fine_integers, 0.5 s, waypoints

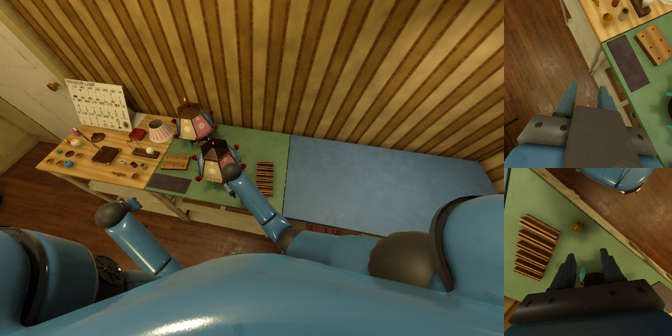R 448 40 125, 9 -4 -99, -53 84 -9, 46. L 367 484 201, 40 37 -84, 64 -77 -4, 41. Base. Camera 99 -4 884, 54 -3 -84, -6 -100 0
44775,4035,12465,-8552,29424,-1044,4555,36661,48369,20077,-26515,-9395,-7687,4118,0,0,0

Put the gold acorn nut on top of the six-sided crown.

43210,-785,6011,-9412,29942,-81,4555,36672,48368,20070,-26511,-9395,-7684,4118,-9,2,-2
